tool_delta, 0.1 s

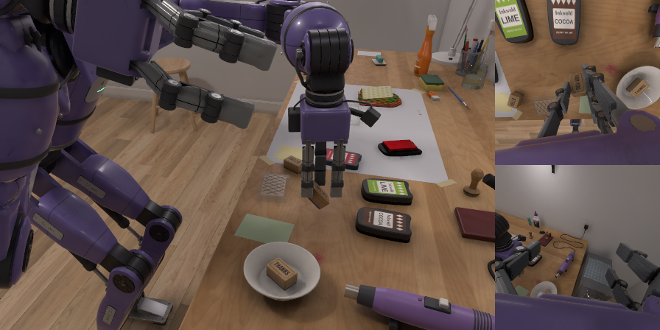R 14 117 385, 95 32 -3, -3 1 -100, 128. L 140 425 639, 6 100 0, -8 0 -100, 29. Camera 533, 0 52 85, 100 0 0

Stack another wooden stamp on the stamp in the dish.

R500500500 L488520500498513513472
